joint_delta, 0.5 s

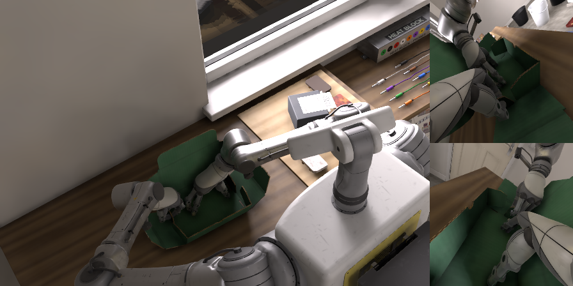R joints 44 33 -67 94 62 -44 -12, 583 -9 796, -1 4 -100, 27 96 4, 104, tips 9 -11 133, 26 112 135, 7 113 135, -11 44 71. L joints 49 43 -66 91 88 -48 -56, 617 119 814, 15 -2 -99, 12 99 0, 0, tips 19 -44 121, 20 -57 123, 7 -48 68, -12 -47 60. Torso joints 798. Base. Camera -392 584 2383, 55 -36 -75, -62 -78 -8

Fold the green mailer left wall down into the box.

R512520513543505471533479t503518504i500500500m498489502r500500499 L498497498495502499497500t501486494i503514492m500500500r500500500 T499
